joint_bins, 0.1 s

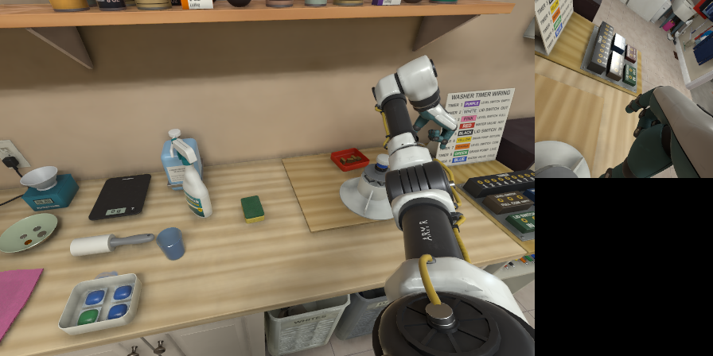R joints 52 58 47 -5 -108 79, 291 -781 1156, 1 0 -100, -65 -76 0, 62, tips 15 -6 125, 15 99 125, 6 43 74, -10 40 66, -22 39 59. Torso joints 424. Base. Head -35 40. Camera 63 -56 1537, 62 -44 -65, -57 -82 0

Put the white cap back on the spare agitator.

done
